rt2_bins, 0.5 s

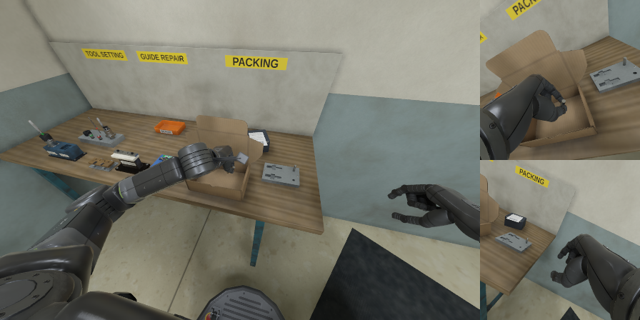R 382 -306 201, 36 34 -87, 91 8 41, 19, tips 15 23 125, 15 70 126, 6 44 74, -10 40 66, -21 39 60. L 464 147 141, 22 -18 -96, -97 -15 -19, 0, tips 15 -38 124, 16 -58 125, 7 -45 63, -10 -42 56, -22 -42 51. Base. Head 14 42. Camera 84 19 561, 70 18 -69, 24 -97 -1

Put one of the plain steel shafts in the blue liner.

0 128 128 128 128 128 128 205 128 128 128 128 128 128 128 128 128 128 128 128 128 128 128 126 220 125 180 131 128 255 128 128 128 128 128 128 128 128 128 128 128 128 128 128 128 128 128 128 128 128
